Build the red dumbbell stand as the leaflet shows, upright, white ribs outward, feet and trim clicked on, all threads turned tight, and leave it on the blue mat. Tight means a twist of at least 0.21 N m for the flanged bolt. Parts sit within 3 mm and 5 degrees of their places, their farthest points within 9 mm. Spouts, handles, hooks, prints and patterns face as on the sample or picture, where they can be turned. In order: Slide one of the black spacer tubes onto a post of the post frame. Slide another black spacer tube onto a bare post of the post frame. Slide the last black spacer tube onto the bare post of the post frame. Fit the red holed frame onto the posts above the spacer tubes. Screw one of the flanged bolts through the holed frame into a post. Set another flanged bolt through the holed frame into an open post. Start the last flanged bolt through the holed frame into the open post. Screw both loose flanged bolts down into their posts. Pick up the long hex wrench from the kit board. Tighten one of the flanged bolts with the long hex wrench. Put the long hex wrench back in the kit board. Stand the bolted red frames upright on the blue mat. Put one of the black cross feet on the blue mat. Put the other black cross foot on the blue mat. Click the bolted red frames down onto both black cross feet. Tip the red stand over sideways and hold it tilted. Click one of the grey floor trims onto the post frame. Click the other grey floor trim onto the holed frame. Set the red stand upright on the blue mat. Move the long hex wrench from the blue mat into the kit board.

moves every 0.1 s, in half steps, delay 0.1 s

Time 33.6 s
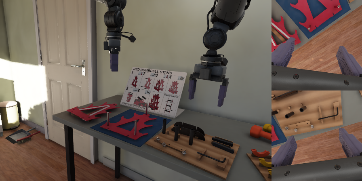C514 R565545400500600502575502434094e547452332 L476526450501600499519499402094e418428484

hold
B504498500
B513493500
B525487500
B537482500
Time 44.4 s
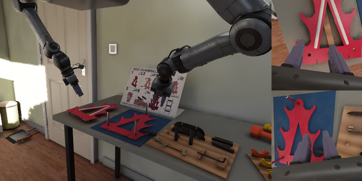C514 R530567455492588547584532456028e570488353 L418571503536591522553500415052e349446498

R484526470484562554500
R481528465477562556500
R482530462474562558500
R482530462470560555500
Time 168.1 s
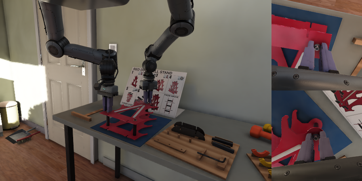C514 R521579498500600500593500537016e547472440 L468579456500600500416500554016e398501483

R500500500498502501484 L500500500500502500484
R500500500500508500500 L500500500500508500500
R500500500500518500500 L500500500500516500500
R501502497500532500500 L500500500500532500500
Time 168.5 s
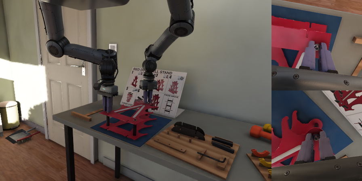C514 R520579498500600500595500531014e547473440 L467579456500600500419500559008e399501484

R502500499500550500500 L502500499500550500500
R503500501500574500500 L502500499500574500500
R503500501500596500500 L502500499500596500500
R503500501500604500500 L501500497500604500500e521476539
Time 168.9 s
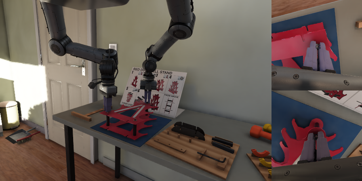C514 R520579498500600500597500477008e547476438 L467579456500600500462500592008e401498489

R503500501500606500500 L501500497500606500500
R503500501500606500500 L501500497500606500500
R503500501499606498500 L501500497500606500500
R503500501499604498500 L501500497498606501500
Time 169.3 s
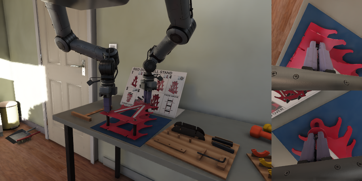C514 R520579498500600500551500414008e545481434 L467579456500600501541499591008e406493496

R503500501501604497500 L501500497498606501500
R504500500501606497500 L501500497500606500500e529476529
R504500500500606500500 L500500496500606500500
R502500499500606500500 L500500496500606500500
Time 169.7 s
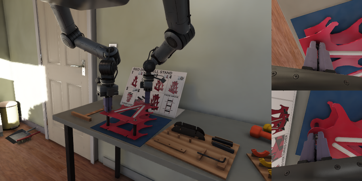C514 R520579498500600500473500404008e543487430 L468579457500600500594500534008e412488503

R502500499499606498500 L500500496500606500500
R502500499500606500500 L500500496498606501500
R502500499500606500500 L500500496498606501500e537470522
R500500500500604500500 L500500496500606500500
